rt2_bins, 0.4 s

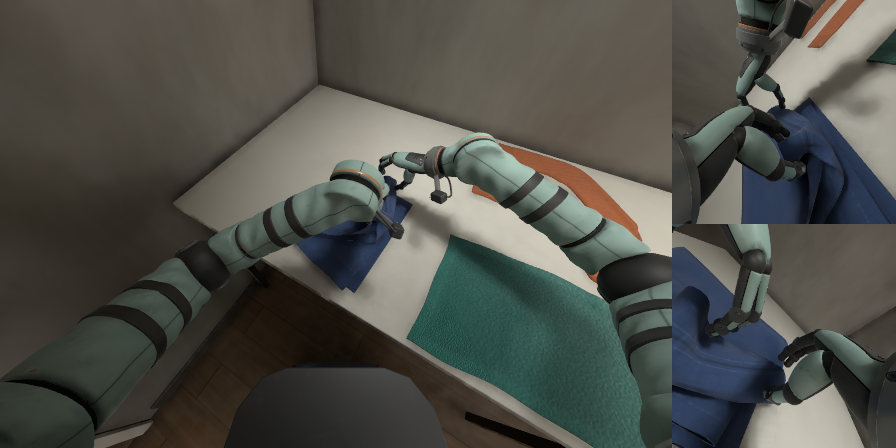R 614 -139 811, 18 22 -96, 62 73 29, 40, tips 13 13 104, 18 65 105, 4 66 105. L 510 -88 818, 5 -3 -100, -88 48 -6, 40, tips 13 -13 104, 18 -66 105, 3 -66 105. Base. Head 0 42. Camera 214 -2 1232, 54 0 -84, 0 -100 0

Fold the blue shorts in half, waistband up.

0 132 131 149 117 137 128 130 128 128 128 128 128 128 128 128 128 132 135 151 128 129 128 130 128 128 128 128 128 128 128 128 128 128 128 128 128 128
